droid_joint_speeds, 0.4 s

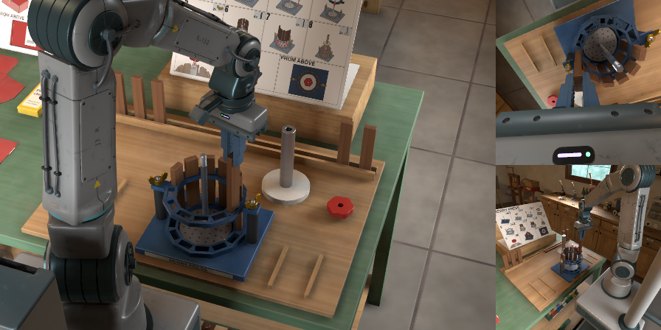R joints -18 4 -36 125 4 51 -6, 403 -101 258, 0 1 -100, 26 97 1, 11. Torso joints 545. Base. Camera -614 -482 1186, 71 25 -66, 33 -94 1

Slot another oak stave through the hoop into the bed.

[0.09, 0.23, 0.04, 0.14, 0.21, -0.31, -0.20, 1.00, 0.000, 0.000, 0.000, 0.000]
